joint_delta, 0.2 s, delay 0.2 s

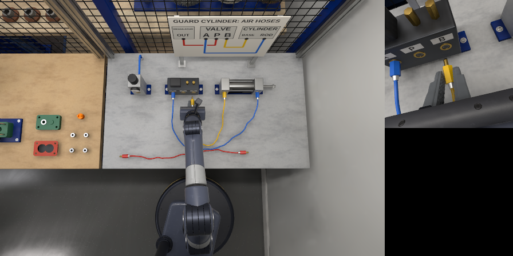R joints -17 33 75 -3 31 6, 667 182 59, 64 17 -75, 24 -97 -1, 17. Torso joints 331. Base. Camera 412 117 1125, 13 3 -99, 24 -97 0

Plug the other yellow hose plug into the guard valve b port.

R507522450511532484484 B500500500
